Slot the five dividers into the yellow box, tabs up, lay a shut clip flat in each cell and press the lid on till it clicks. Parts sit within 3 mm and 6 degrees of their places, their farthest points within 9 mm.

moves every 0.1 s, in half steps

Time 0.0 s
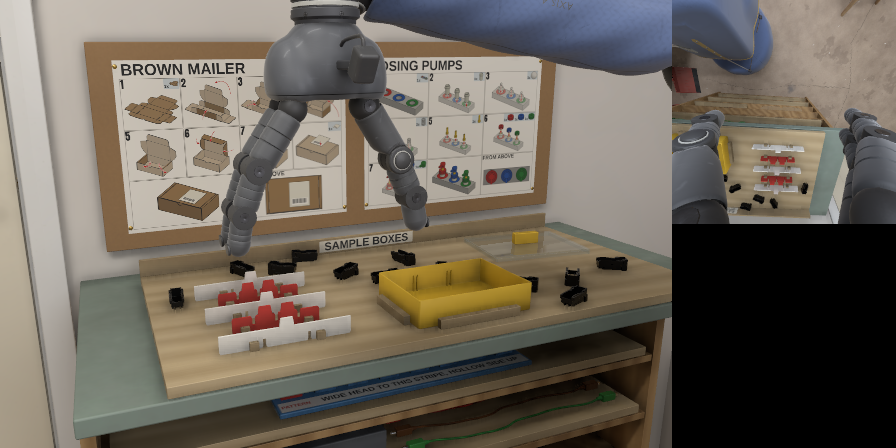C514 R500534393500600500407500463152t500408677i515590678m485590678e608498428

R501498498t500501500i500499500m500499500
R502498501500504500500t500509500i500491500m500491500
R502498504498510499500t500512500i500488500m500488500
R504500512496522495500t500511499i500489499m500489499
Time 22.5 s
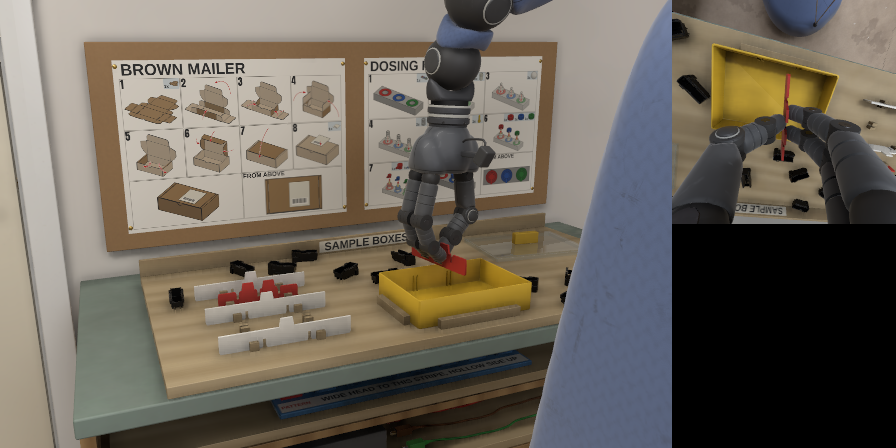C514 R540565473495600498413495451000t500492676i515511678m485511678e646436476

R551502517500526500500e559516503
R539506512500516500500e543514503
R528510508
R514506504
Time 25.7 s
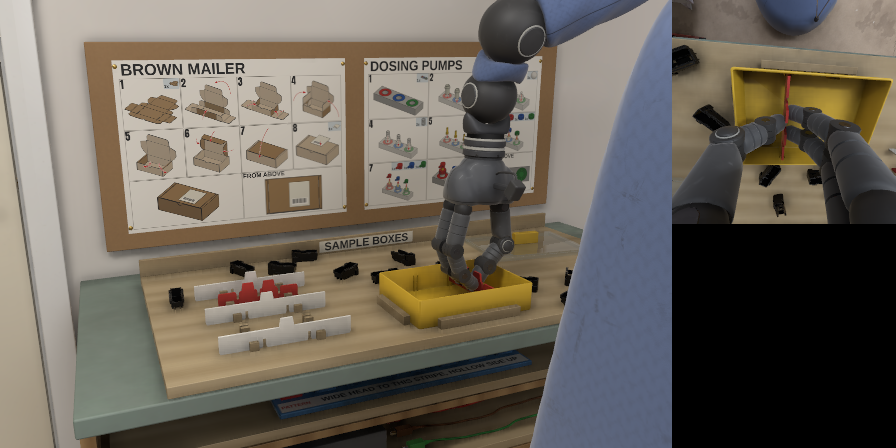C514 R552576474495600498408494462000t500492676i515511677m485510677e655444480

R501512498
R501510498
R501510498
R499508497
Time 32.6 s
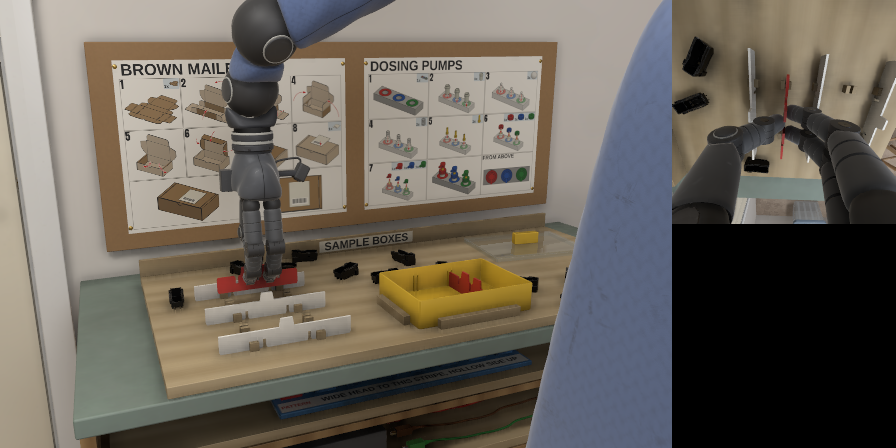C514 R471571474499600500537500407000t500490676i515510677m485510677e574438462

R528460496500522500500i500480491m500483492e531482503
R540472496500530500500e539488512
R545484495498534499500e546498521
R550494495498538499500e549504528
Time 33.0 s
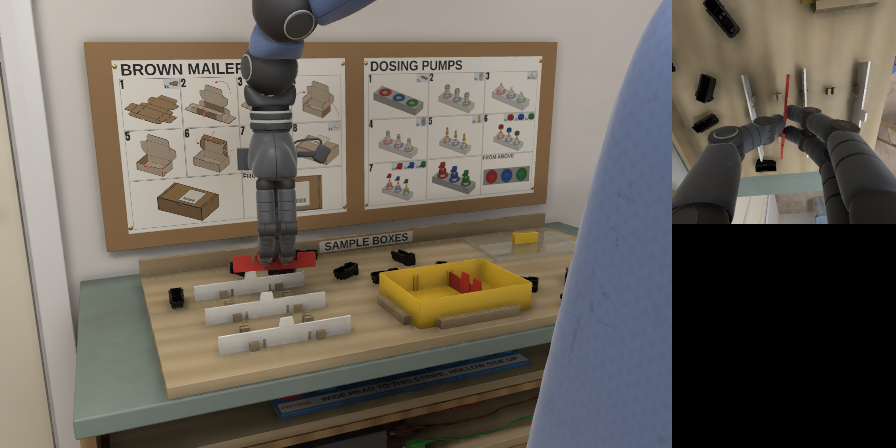C514 R479565473499600500518500402000t500491675i515510677m485510677e583434464

R550496495500538500500e549506528
R548496494500538500500e549506528
R551498494498538499500e549510528
R551498494497536501500e550510526
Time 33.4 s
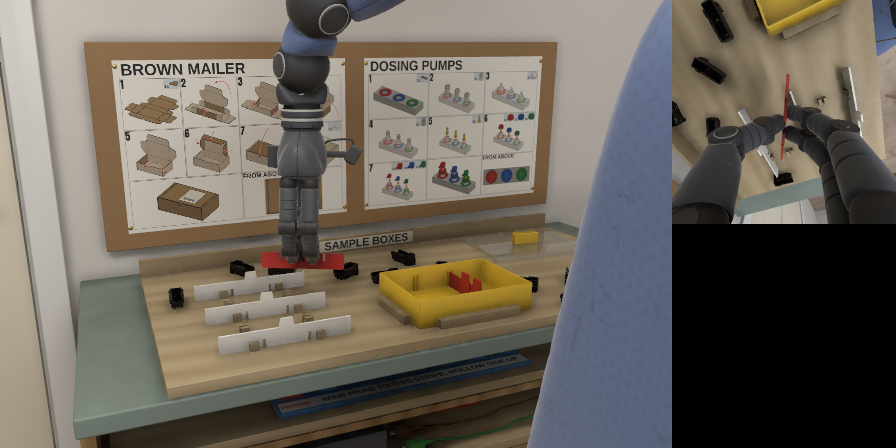C514 R490565473498600500490500400000t500491675i515510677m485510677e594435470

R551498494497536501500e551510524
R550498495498538499500e549510523
R550498495498538499500e547510522
R550498495498536499500e551510520
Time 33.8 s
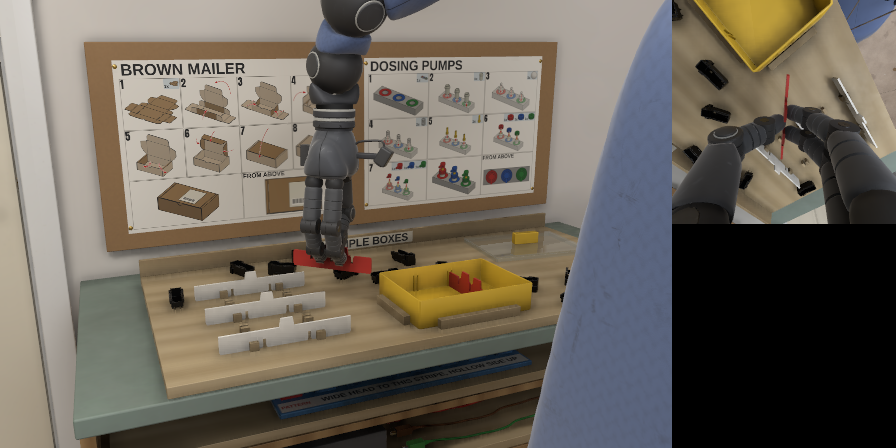C514 R501565472497600499464498407000t500491675i515510677m485510677e605436474

R550496495498536499500e552510518
R551498494498538499500e552512518
R551498494498538499500e552510518
R550498495498538499500e551512517
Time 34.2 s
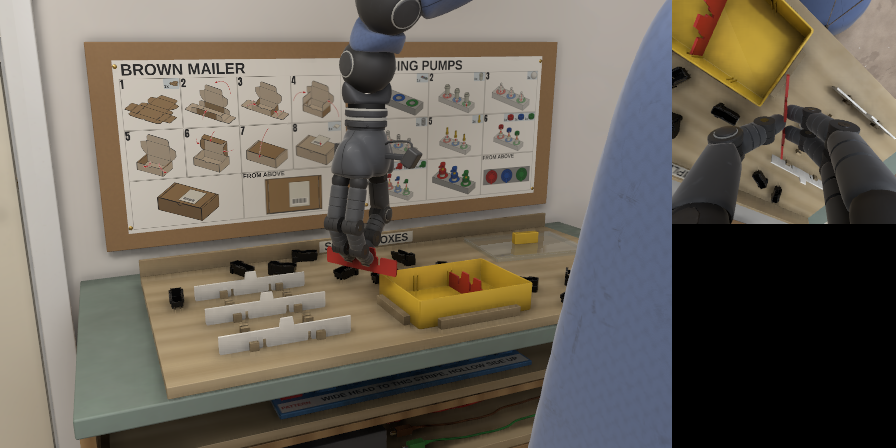C514 R510565471496600499443497418000t500491675i515510677m485510677e617438477

R550496495497536501500e553512514
R550498495497536501500e554512512
R550498495498538499500
R551498494498538499500
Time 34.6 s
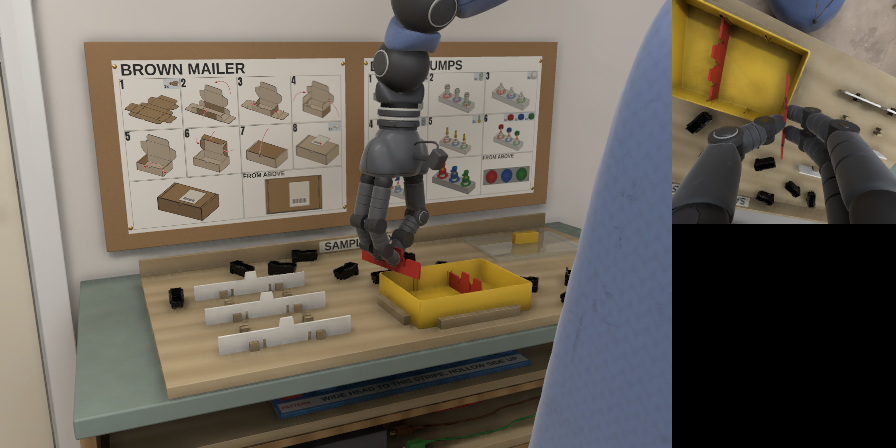C514 R522565471495600499421495439000t500491675i515510677m485510677e628439480

R549498493498536499500
R550498495498532499500
R548502494498526499500e551510505
R540506496498514499500e542510505
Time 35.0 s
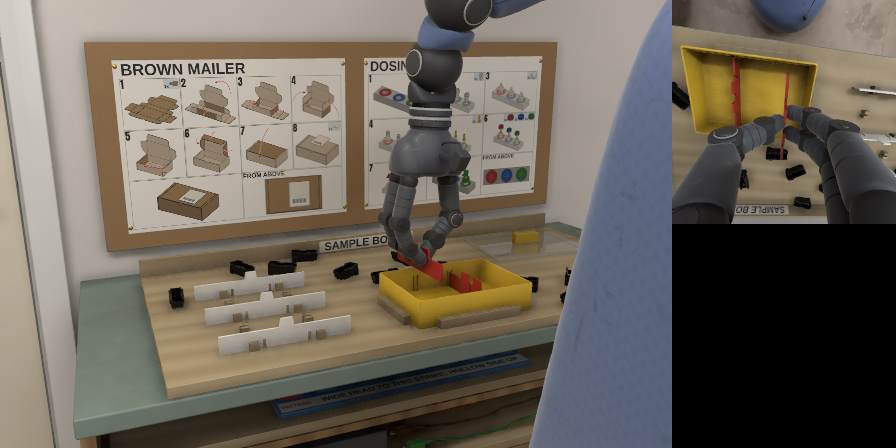C514 R533565470495600499409495460000t500491675i515510677m485510677e640442481

R528510496498506499500e527510505
R514506497
hold
hold
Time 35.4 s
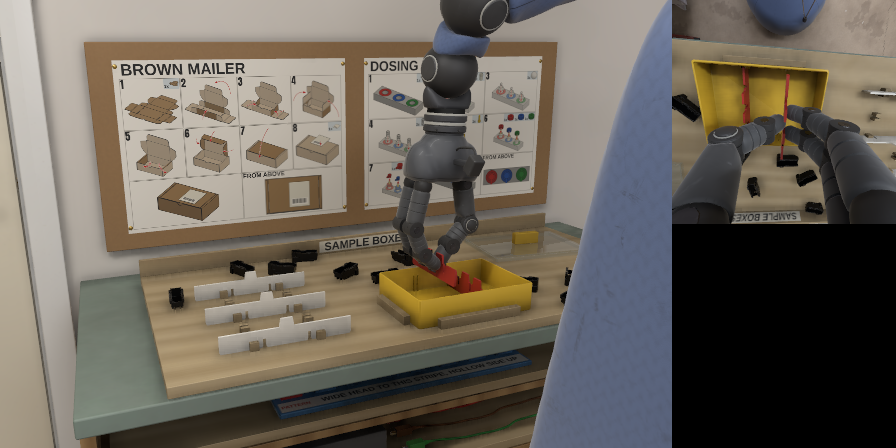C514 R537567470495600498408494462000t500491675i515510677m485510677e643443482

hold
R499498497
R502500497
R504502493
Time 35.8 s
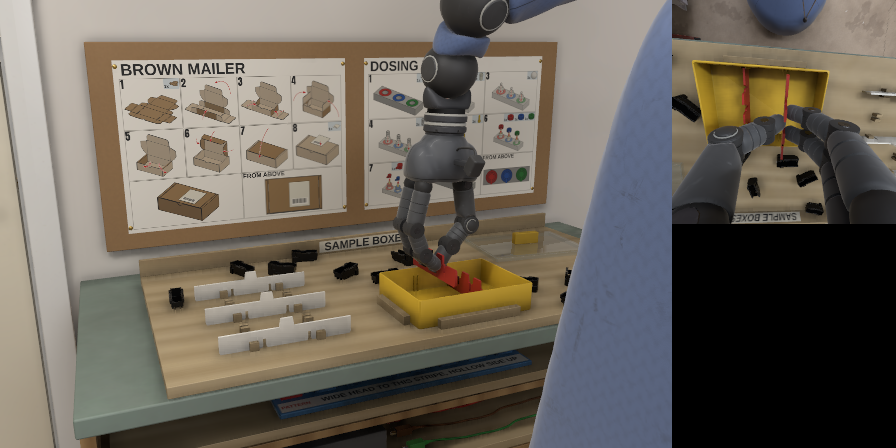C514 R537567469495600498408495462000t500491675i515510677m485510677e643443482

R502504492
R502504492
R501506494
R500506496
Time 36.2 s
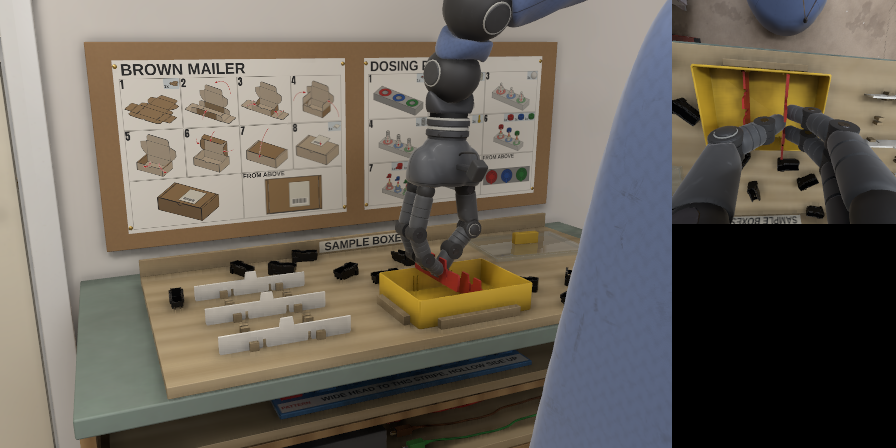C514 R538569468495600498408495462000t500491675i515510677m485510677e643443482

R499508497
R499508497
R499510497
R499510497
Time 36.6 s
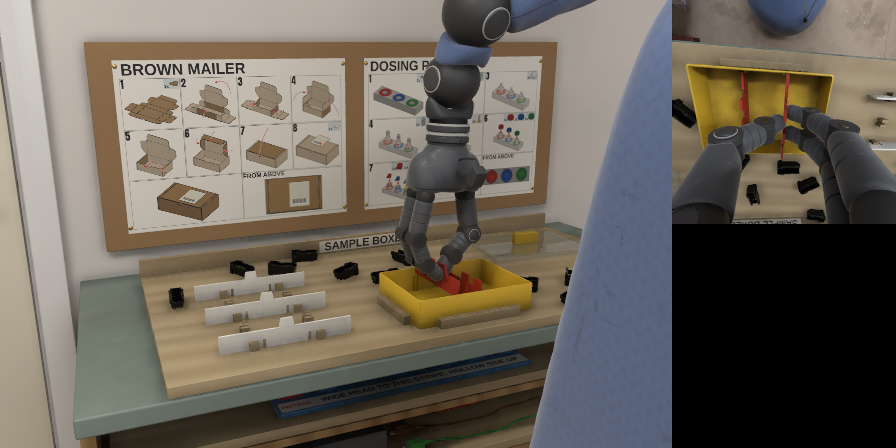C514 R538571468495600498408495462000t500491675i515510677m485510677e643445483

R499512497
R499510497t500523487m500482491
R499510497
R499512497
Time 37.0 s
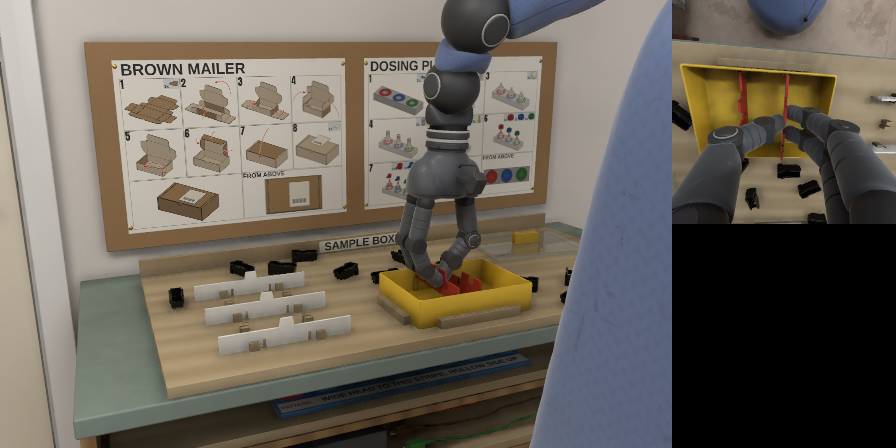C514 R538573468495600498408495462000t500491675i515510678m485509677e642446484

R499512497
R498512499
R499512497
R499512497
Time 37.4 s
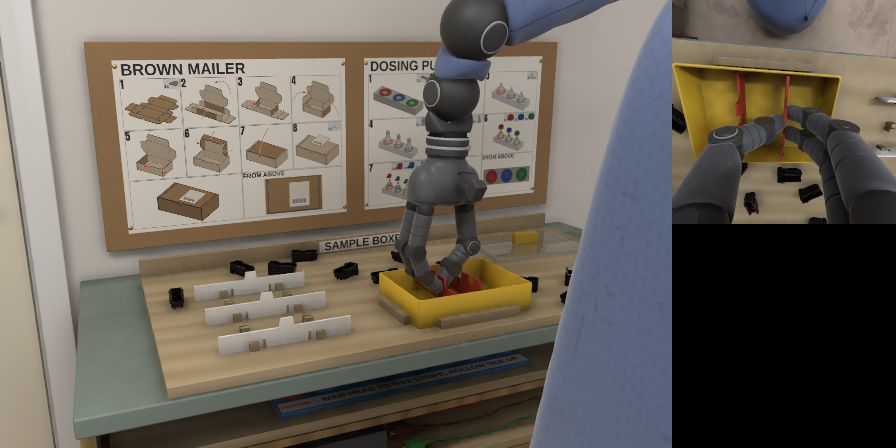C514 R538575468495600498408495462000t500491675i515510678m485509677e641447485

R499512497e498506503
R499512497
R499510497
R499510497
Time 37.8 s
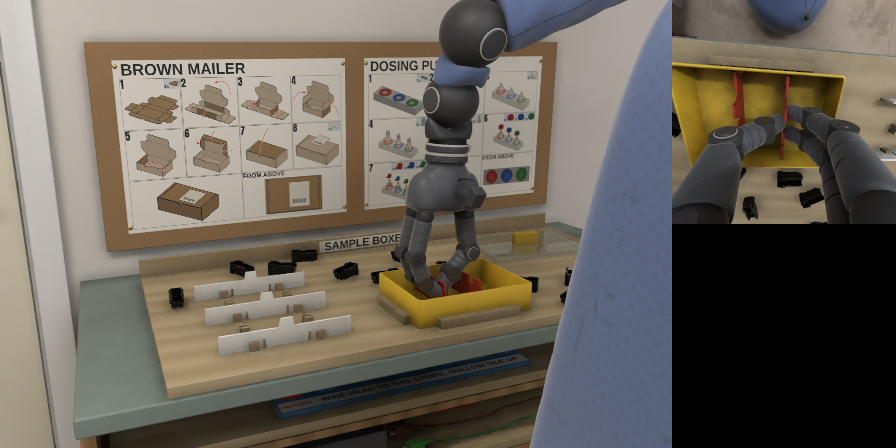C514 R538578468495600498408495462000t500491675i515510678m485509677e641448485

R499512497
R499510497
R499506497
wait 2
R499502497t500512495i500489496m500491497
R499498497t500499500i500499500m500499500
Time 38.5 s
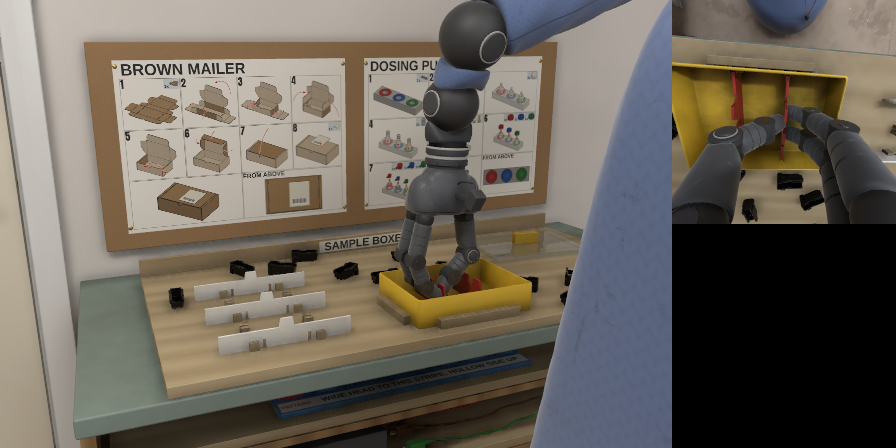C514 R538579468495600498408495462000t500491675i515510678m485510677e640449486

Rt500499500i500501500m500501500
R501498498t500498500i500503500m500503500
R501486498t500497499i500504499m500504499
R499472497500498500500t500491500i500508500m500508500
